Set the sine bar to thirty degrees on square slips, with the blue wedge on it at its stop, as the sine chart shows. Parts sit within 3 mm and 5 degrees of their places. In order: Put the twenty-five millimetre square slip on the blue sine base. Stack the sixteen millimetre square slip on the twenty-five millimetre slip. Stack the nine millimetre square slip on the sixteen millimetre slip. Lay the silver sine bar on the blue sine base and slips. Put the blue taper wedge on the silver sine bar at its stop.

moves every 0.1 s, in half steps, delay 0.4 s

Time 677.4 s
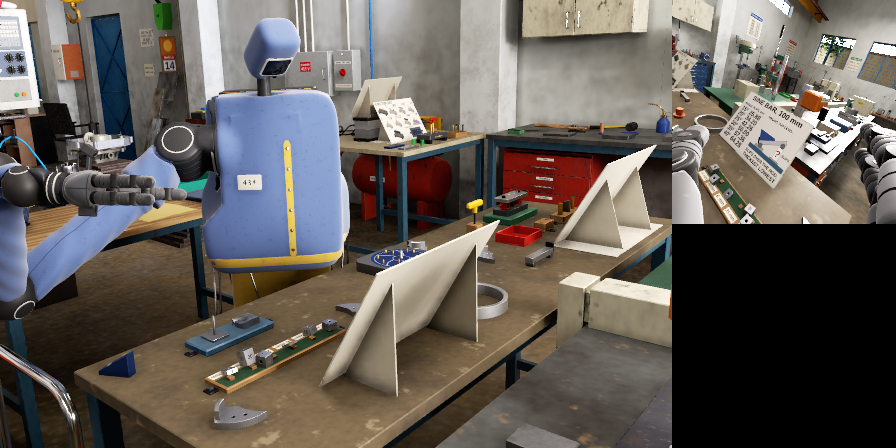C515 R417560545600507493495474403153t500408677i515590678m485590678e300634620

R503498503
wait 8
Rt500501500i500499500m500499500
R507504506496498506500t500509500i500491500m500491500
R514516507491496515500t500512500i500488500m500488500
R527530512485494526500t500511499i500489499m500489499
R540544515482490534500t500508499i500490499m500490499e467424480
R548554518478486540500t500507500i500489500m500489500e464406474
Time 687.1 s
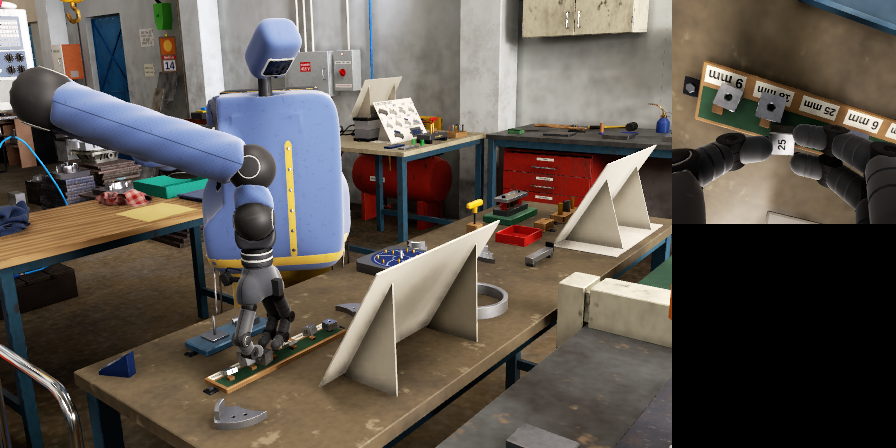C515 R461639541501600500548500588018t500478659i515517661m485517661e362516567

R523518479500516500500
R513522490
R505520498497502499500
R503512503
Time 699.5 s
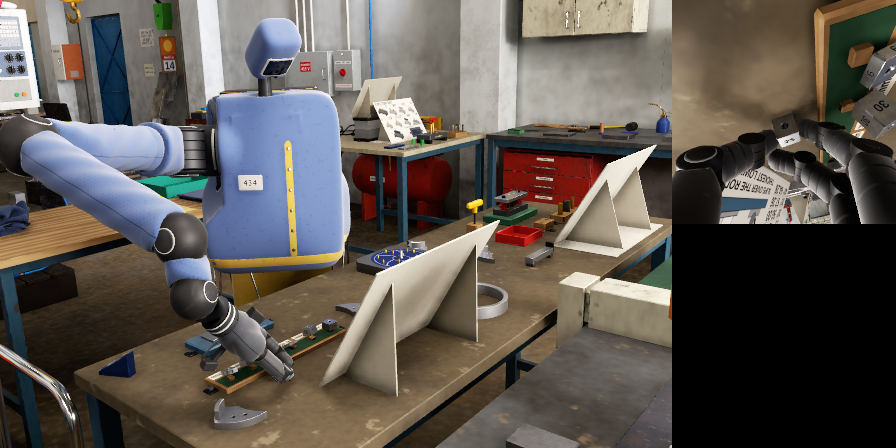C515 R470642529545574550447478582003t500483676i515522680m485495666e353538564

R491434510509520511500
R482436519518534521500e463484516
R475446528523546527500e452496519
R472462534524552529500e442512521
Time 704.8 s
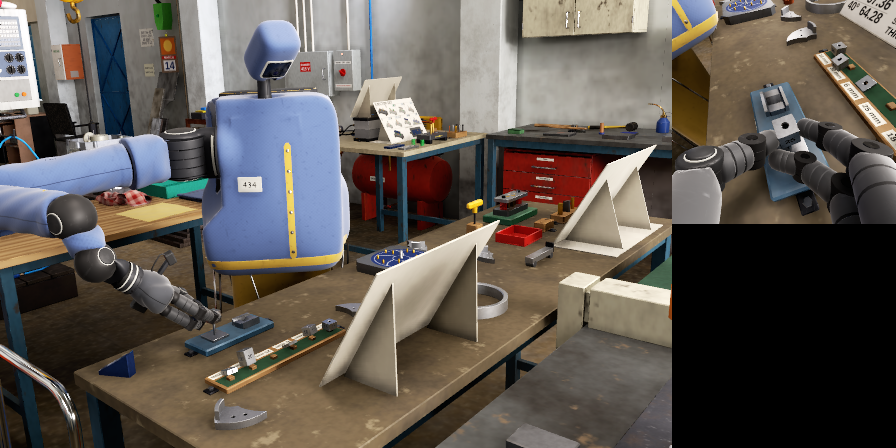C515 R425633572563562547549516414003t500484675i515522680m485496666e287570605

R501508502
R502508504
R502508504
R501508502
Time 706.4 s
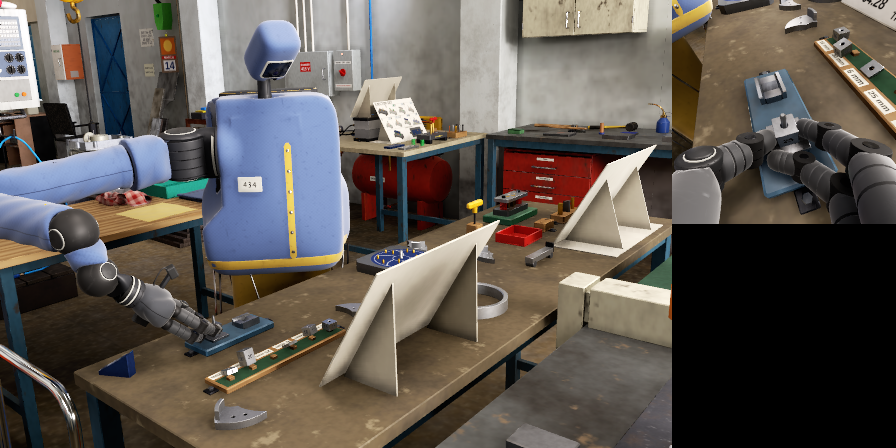C515 R425640572563563546549515414005t500480678i515521679m485494665e288573605

Rt500499500i500500501m500507502
Rt500501501i500496500m500507502
Ri500495499m500507501
Rt500501500m500507502
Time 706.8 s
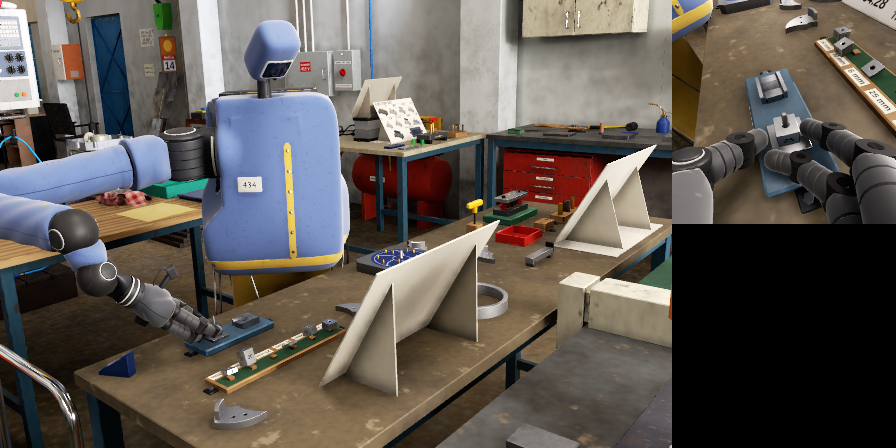C515 R425640572563563546549515414016t500471676i515527680m485492665e287573605

Rm500506503
Ri500499500m500504504
Rm500500503
Rm500497501
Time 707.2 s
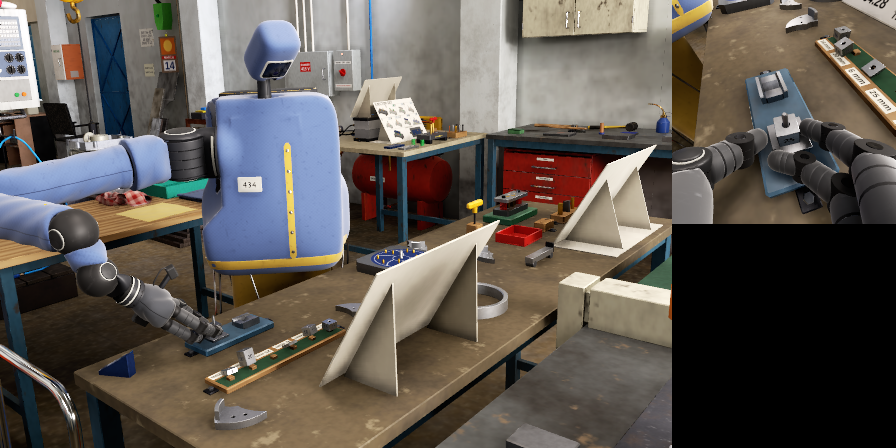C515 R425640572562563546549515414017t500471677i515525680m485495665e287573605

Rm500495500
Rm500495500
R504494498
R504484494m500500502
R502466495m500503501e499482498
R500452496i500501499e497476499
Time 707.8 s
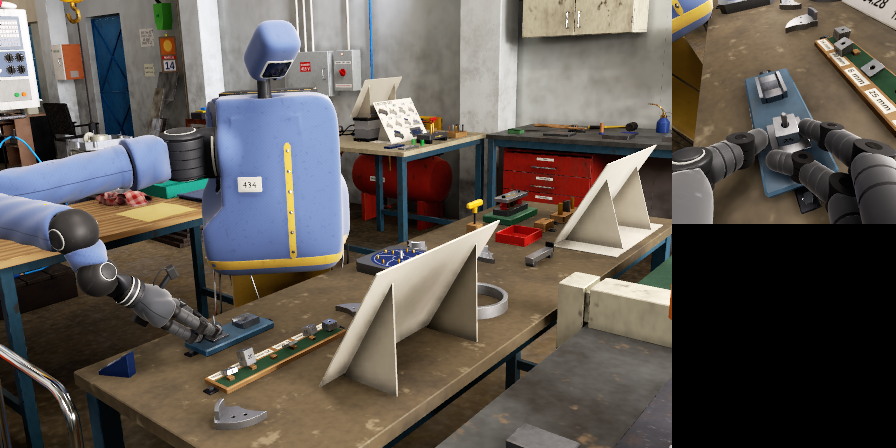C515 R425640572562563546549515414014t500472677i515524680m485492665e287573605

R499454498i500502499m500503499e498480505
R500464500
R501480502i500502499
hold
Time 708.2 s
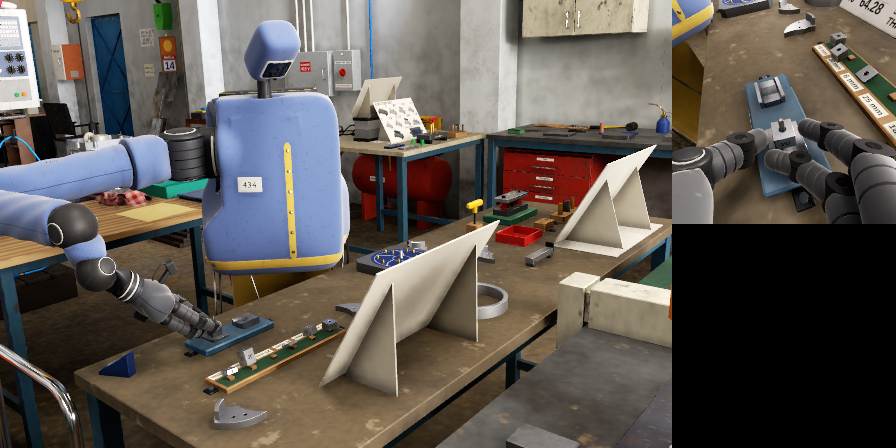C515 R425635571563563546549515414014t500472677i515524680m485492666e288572604

hold
hold
R503496503497496499500i500501500m500529512
R504496505493492499500m500530513
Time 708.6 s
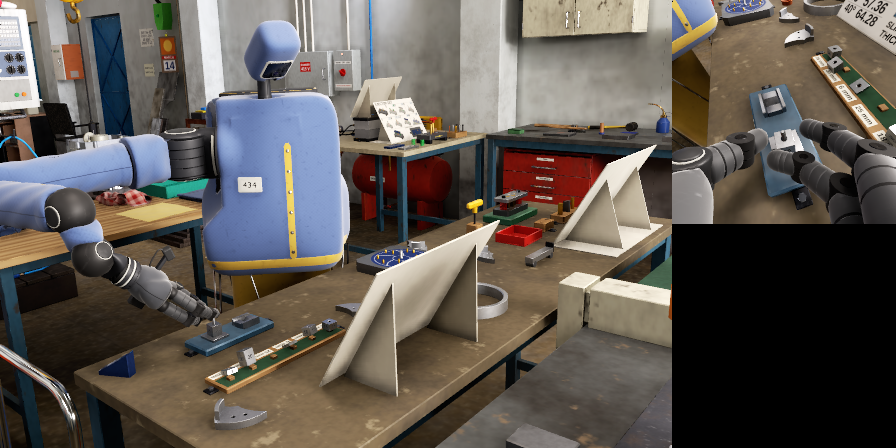C515 R425630571563563546549515414016t500472677i515526678m485494665e287568605

R507494506487486499500m500528510
R510494507482480499500
R510492509478476499500
R510494509478474499500
R510492509478474499500
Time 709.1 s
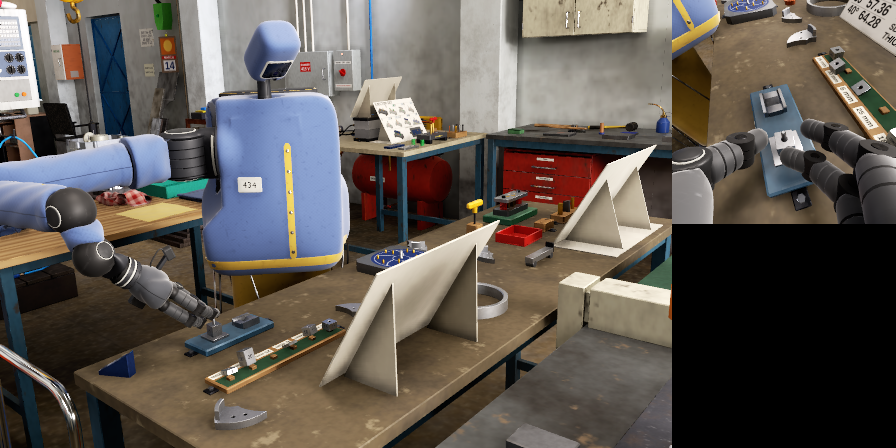C515 R425630571562563547551513415026t500472677i515527678m485514675e288568604

R510494509478474499500
R510492509476474500500e519470483
R510492509476474500500e517470484
R510496509478476499500e514478487
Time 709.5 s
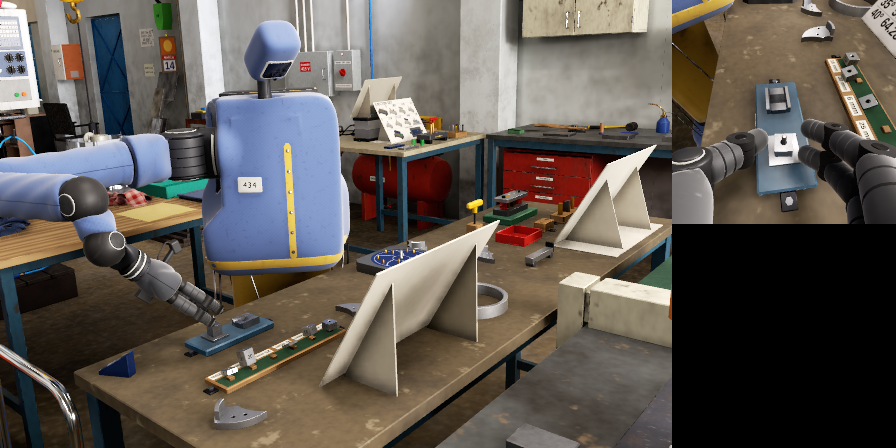C515 R427629572555569546564500423033t500472677i515527678m485526678e291564600

R509500509482478499500e510484489
R505508507487484499500
R504516505
R503524503497498499500
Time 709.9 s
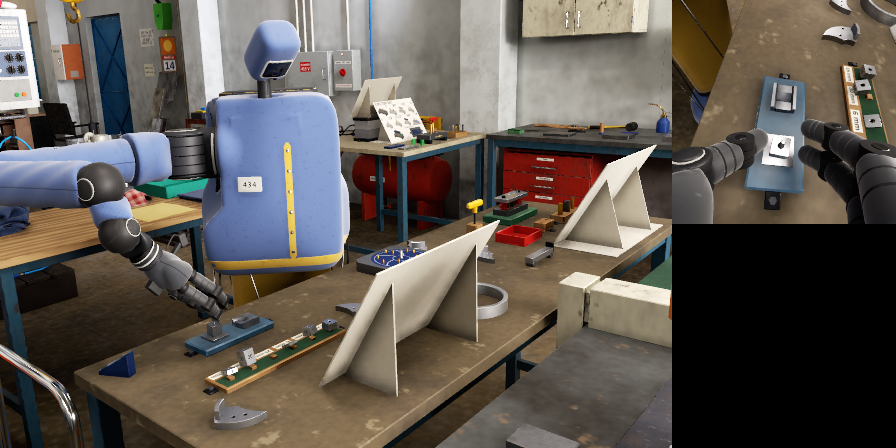C515 R428628573547577544577487438033t500472677i515527678m485527678e295558596

R503528503
R503528503
R502524504
R501514502
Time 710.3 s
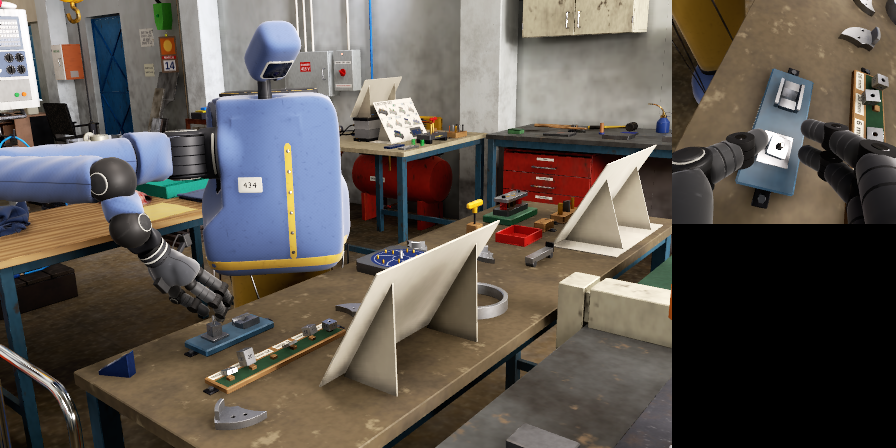C515 R429630574543580541584481449033t500472677i515527678m485527678e297556594

hold
hold
hold
R503498503t500509500i500492500m500492500
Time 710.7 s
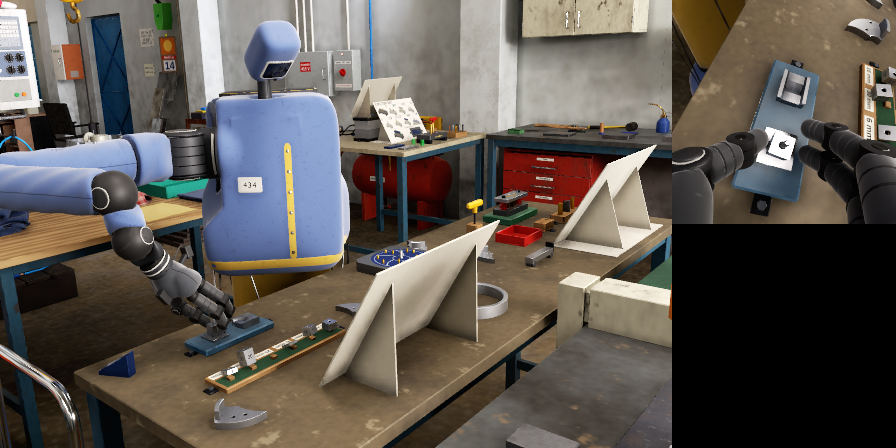C515 R429637574544580541584480449033t500472677i515527678m485527678e297560594

Rt500512500i500488500m500488500
Rt500512500i500488500m500488500
Rt500500498i500501499m500501499
R503498503t500503497i500502499m500500498
Rt500507496i500500498m500496497
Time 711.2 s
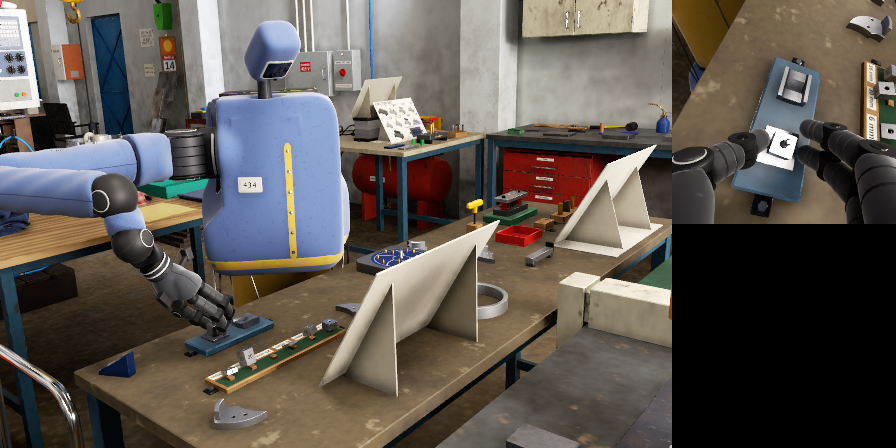C515 R429637574544580541584480449025t500476677i515524678m485523678e297560594

Rt500505498i500499499m500498499
Rt500503499i500500499m500500499
Rt500504498m500499499
Rt500505498i500499500m500498499
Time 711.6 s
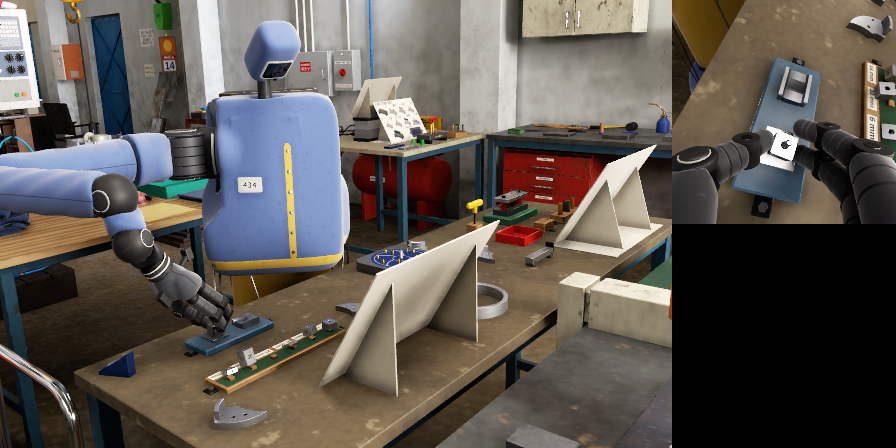C515 R429637575544580541584480449019t500478676i515519677m485520677e297560594

R503496501500498500500t500507497m500496499
R503496501500496500500i500498499
R503496501498494501500t500509497i500497499m500494499
R503496501498490501500
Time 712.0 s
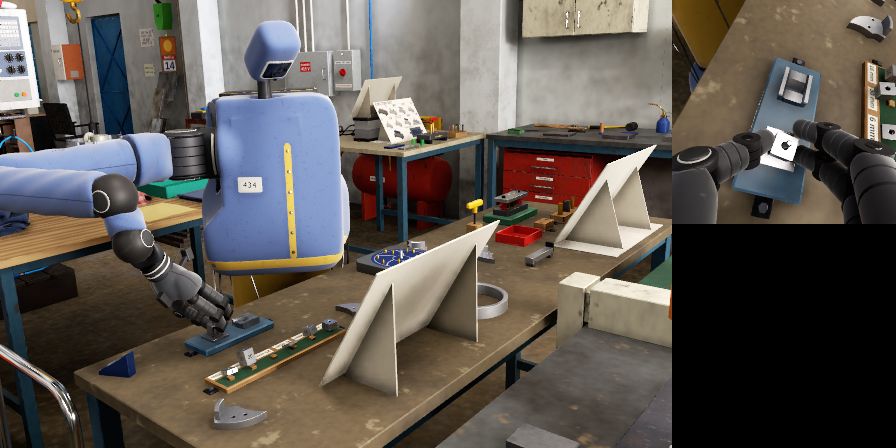C515 R429637575544580541584480449018t500479676i515518676m485520677e297560594

R504496498500486500500i500498500
R504496498500486500500i500498500e520476485
R504496500501490502500m500494498
R503496501t500509497
